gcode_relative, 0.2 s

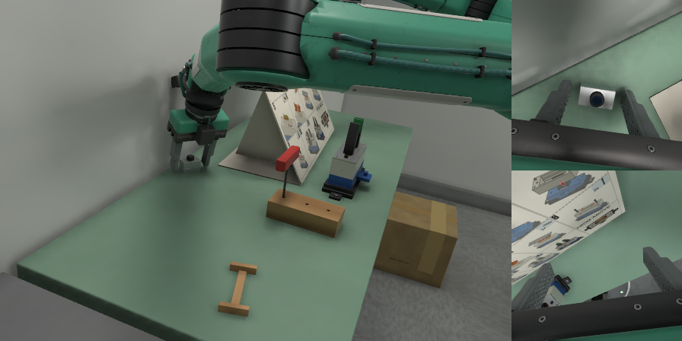R 658 -125 1029, 0 0 -100, 0 -100 0, 110. L 695 330 822, 26 -7 -96, -27 -96 0, 62. Camera 27 927 1217, 58 -71 -41, -74 -67 12

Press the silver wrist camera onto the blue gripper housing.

T1 G91 G1 X0.0 Y-0.1 Z0.0
T2 G91 G1 X0.2 Y0.0 Z-1.7
